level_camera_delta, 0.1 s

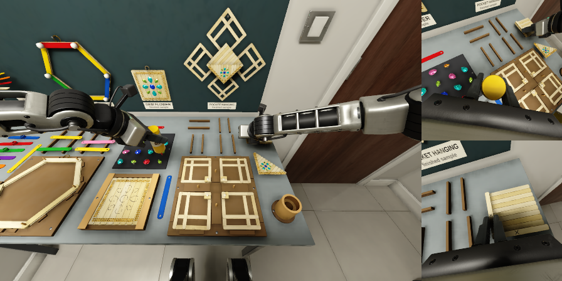R 164 431 452, 2 77 63, 100 0 -2, 9. L -163 309 319, 45 77 46, 72 0 -70, 36. Base. Head 0 46. Camera 470, 0 72 70, 100 0 0

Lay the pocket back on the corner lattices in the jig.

R490473488500500500491 L500500500500500500495 B500500500 E500499
